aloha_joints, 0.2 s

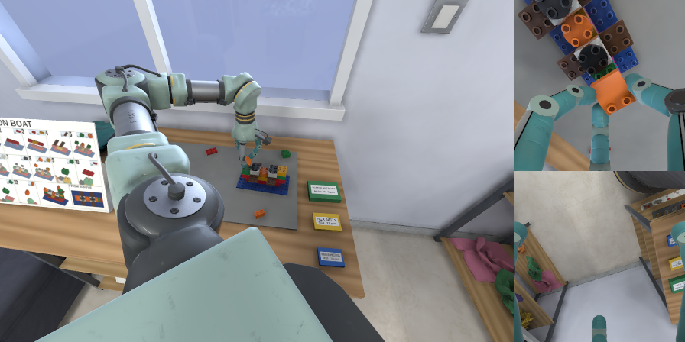R joints 113 35 -79 105 -116 136 114, 426 -153 382, 0 0 -100, 0 100 0, 142, tips 0 -82 147, 71 41 147, -71 41 147. L joints 72 95 -82 106 -120 97 -152, 313 557 119, -1 -1 -100, -69 -72 2, 24, tips 0 37 150, 9 -6 146, -11 -5 146. Torso joints 335. Base. Head 59 46. Camera 66 71 611, 35 60 -72, 86 -51 0
[1.253, 1.663, -1.423, 1.856, -2.088, 1.685, -2.648, 0.17, 0.000, 0.037, 0.150, 0.009, -0.006, 0.146, -0.011, -0.005, 0.146, 1.967, 0.610, -1.386, 1.830, -2.030, 2.379, 1.992, 1.00, 0.000, -0.082, 0.147, 0.071, 0.041, 0.147, -0.071, 0.041, 0.147, 0.335, 0.000, 0.000, 0.000, 1.035, 0.802]

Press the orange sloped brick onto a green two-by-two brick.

[1.251, 1.662, -1.426, 1.855, -2.085, 1.675, -2.645, 0.06, 0.000, 0.019, 0.146, 0.004, 0.007, 0.141, -0.006, 0.007, 0.140, 1.967, 0.611, -1.385, 1.831, -2.030, 2.380, 1.992, 1.00, 0.000, -0.082, 0.147, 0.071, 0.041, 0.147, -0.071, 0.041, 0.147, 0.335, 0.000, 0.000, 0.000, 1.035, 0.802]
